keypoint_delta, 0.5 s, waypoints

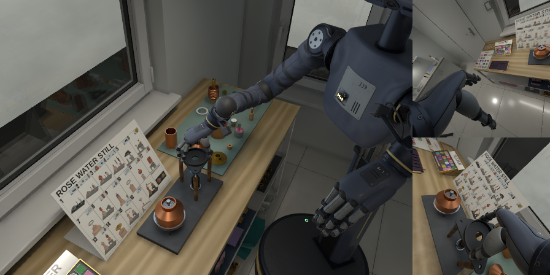R -25 880 888, -1 100 -6, -99 -2 -17, 84, tips 15 -1 126, 23 97 127, 6 99 126, -10 43 56, -22 42 51. L 280 557 410, 0 100 0, 94 0 33, 96, tips 15 12 123, 21 -106 124, 4 -106 125, -13 -107 122, -28 -104 102. Base. Camera 1077, 1 66 75, 100 -2 0

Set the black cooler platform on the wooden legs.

R500508499486499498515500503t500523501i499492502m500485500r500500500l500500500 L500500500 B500500500
